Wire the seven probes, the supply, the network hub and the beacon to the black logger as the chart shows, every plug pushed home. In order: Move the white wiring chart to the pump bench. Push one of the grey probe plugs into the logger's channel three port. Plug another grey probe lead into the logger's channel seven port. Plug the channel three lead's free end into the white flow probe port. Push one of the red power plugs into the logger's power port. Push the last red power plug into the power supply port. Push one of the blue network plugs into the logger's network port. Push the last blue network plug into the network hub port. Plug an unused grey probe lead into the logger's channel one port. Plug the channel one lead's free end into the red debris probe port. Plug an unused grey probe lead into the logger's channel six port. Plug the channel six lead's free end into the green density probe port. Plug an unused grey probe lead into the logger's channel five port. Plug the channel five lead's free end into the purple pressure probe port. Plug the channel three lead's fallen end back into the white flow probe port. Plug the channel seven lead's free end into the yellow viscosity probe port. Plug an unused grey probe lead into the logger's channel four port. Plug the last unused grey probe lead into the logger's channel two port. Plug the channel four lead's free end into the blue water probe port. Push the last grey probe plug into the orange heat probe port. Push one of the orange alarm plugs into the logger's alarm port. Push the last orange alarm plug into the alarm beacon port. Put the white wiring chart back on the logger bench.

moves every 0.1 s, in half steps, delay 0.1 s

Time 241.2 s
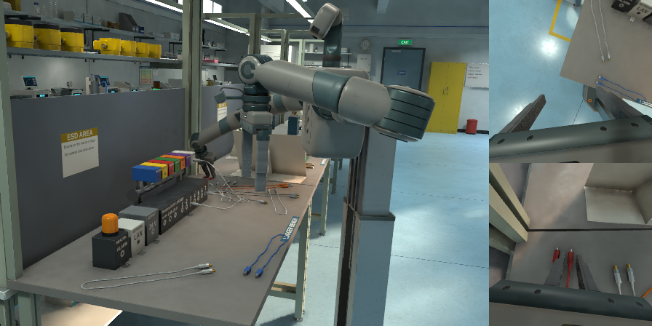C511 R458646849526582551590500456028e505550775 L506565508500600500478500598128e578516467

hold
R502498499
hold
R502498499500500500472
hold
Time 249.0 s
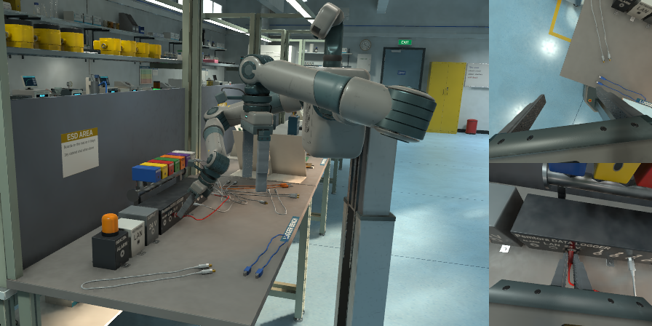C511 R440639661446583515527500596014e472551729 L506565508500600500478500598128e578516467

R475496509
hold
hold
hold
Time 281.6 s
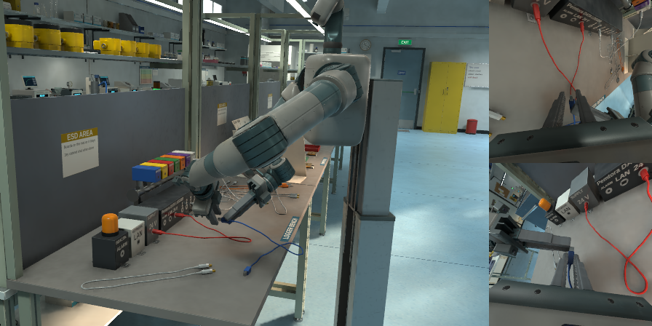C511 R487621600429558460519571568014e502591704 L479619600518571568519430569027e509536491

L505418397485500504500e554424446
L527422385477502506500
L539424377471502508500
R497500511506500498500 L548428373467502507500
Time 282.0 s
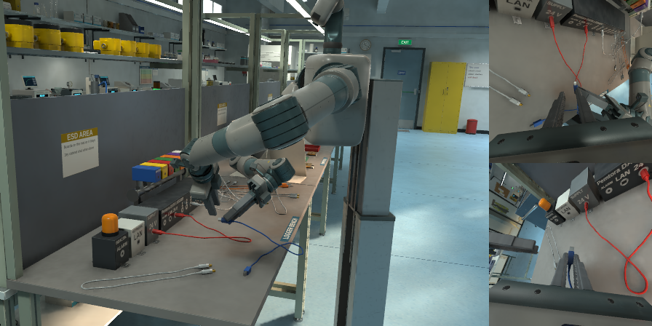C511 R487621600429558460519571568014e502591704 L479605581516578560521438575027e519523482

R486506526514500496500 L550428372465500508500
R471516552525500493500e470472519 L552430372465500508500
R453524579539500489500e456458529 L552428372465500508500
R439530604550500486500e447448535 L550428370465502508500
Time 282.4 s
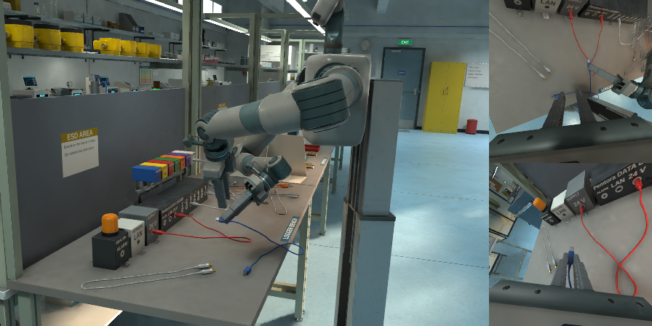C511 R484623605431563466521563575014e500589706 L488592557511590542524456587027e538512472

R431534618559500482500e447442535 L550426370465502508500
R426534626563500481500e448440531 L550426370465502508500
R425534628564502483500e451440526 L552426370465500508500
R425532620558502484500e458446522 L550428372467500507500
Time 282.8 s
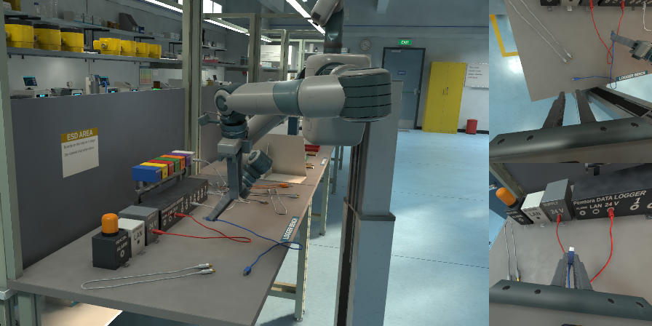C511 R471630626438578491525530592014e491579713 L497579534505597523526477594027e558507468

R427528599546502487500e467456517 L546430380467500507500
R427526574531500492500e476464517 L539440398472500505500
R425526552517500495500e482472517 L531454423478500504500
R429524536508500498500e488478516 L520470451486502502500
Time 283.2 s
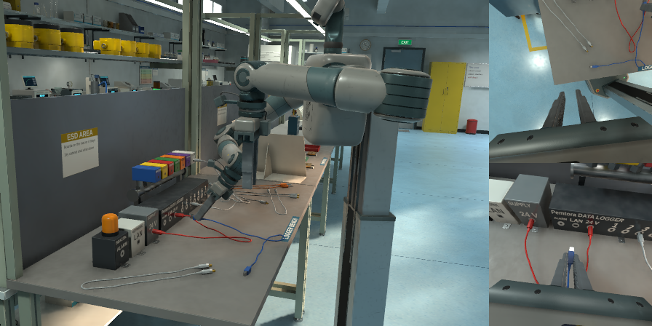C511 R457636643444582513527503596014e484570717 L504567513500600505527495596027e576506467

R440518525
R461512515 L504494493
R479506508500500500500
R495500504
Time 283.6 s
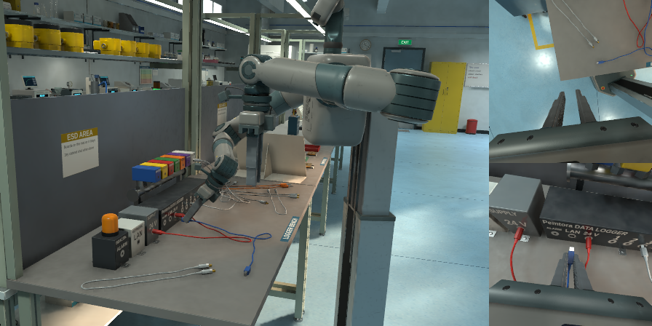C511 R447639647445582515527500596014e483567720 L506565508500600500527500596027e580507468

hold
hold
hold
R486498504
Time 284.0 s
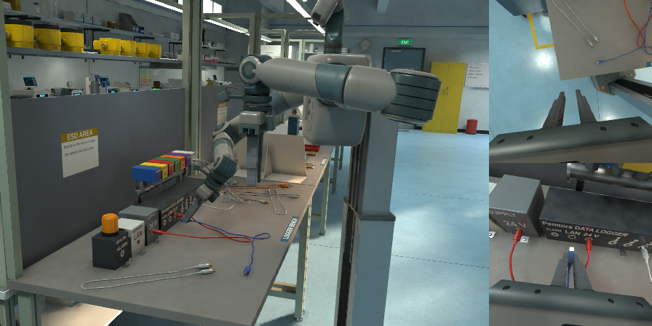C511 R447639647445582516527500596014e483567720 L506565508500600500527500596027e580507468

R472500505
R463498508
R465498508
R471496506
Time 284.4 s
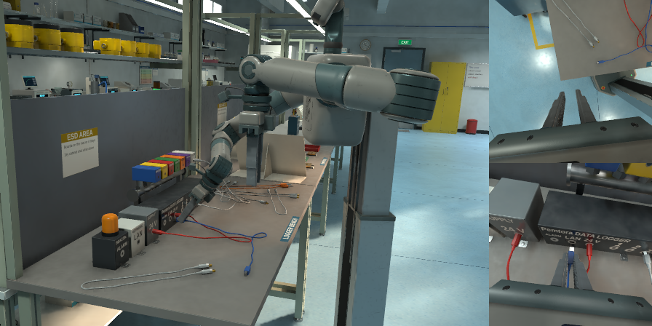C511 R442639648445582516527500596014e482566720 L506565508500600500527500596027e580507468

R475498509e492488502
R479498508e492486502
R477498508
R475498509
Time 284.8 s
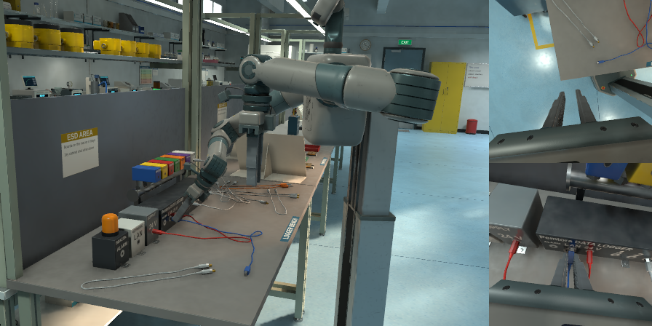C511 R438639649445582516527500596014e481564721 L506565508500600500527500596027e580507468

R475498509
R477498508
hold
hold
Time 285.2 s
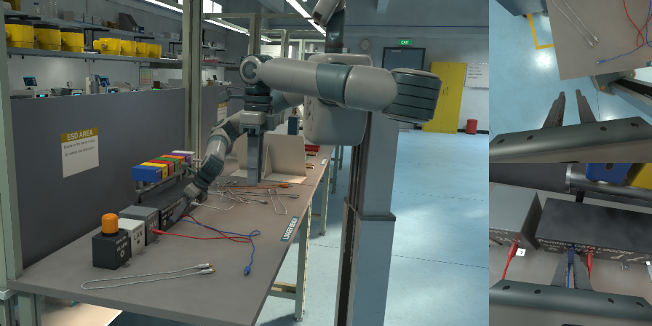C511 R436639649446583515527500596014e481563721 L506565508500600500527500596027e580507468

R489498505
R495498504499500504514
R495498504499500504513
hold
hold
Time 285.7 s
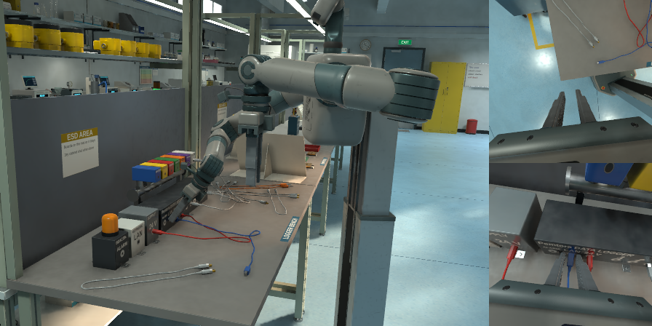C511 R435639649445582515527500596027e481564721 L505565508500600500528500596027e580507468

R506496500
hold
hold
hold
